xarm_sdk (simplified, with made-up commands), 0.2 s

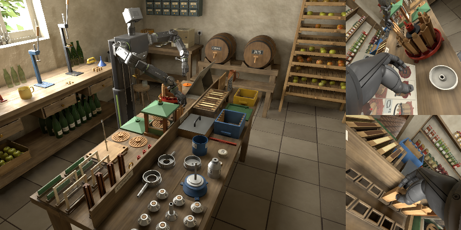R 652 -263 127, 0 0 -100, 100 1 0, 16, tips 13 24 104, 20 52 106, 5 53 106, -9 34 55, -18 33 50. L 431 244 179, 0 0 -100, -48 88 0, 47, tips 12 -9 105, 20 -68 105, 5 -69 106, -8 -34 56, -18 -33 50. Base. Camera 1334 -1715 907, -41 78 -47, 89 46 -2
right.set_servo_cartesian([651.6, -263.1, 127.5, 180.0, 0.0, 90.6])
right.set_gripper_position(172)
right.move_thumb(12.9, 23.8, 104.3)
right.move_index(19.7, 52.2, 105.8)
right.move_middle(5.5, 53.1, 105.5)
right.move_ring(-8.7, 34.1, 55.3)
right.move_little(-18.3, 32.7, 49.6)
left.set_servo_cartesian([431.3, 243.7, 178.8, 179.8, 0.1, -151.4])
left.set_gripper_position(493)
left.move_thumb(12.1, -9.5, 104.6)
left.move_index(20.2, -68.5, 105.1)
left.move_middle(5.5, -69.1, 105.5)
left.move_ring(-8.3, -33.7, 55.6)
left.move_little(-18.1, -33.0, 49.8)
base.move(0.0, 0.0, 0.0)

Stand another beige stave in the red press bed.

right.set_servo_cartesian([651.7, -263.4, 121.2, 179.9, 0.0, 90.6])
right.set_gripper_position(0)
right.move_thumb(12.8, 26.4, 104.3)
right.move_index(19.7, 47.8, 105.7)
right.move_middle(5.5, 47.1, 105.5)
right.move_little(-18.1, 32.6, 49.6)
left.set_servo_cartesian([431.3, 243.6, 179.0, 179.8, 0.1, -151.4])
left.set_gripper_position(498)
left.move_thumb(12.1, -9.6, 104.6)
left.move_index(20.2, -68.6, 105.1)
left.move_ring(-8.3, -33.7, 55.7)
left.move_little(-17.9, -33.1, 49.8)
base.move(-0.1, -0.1, 0.0)
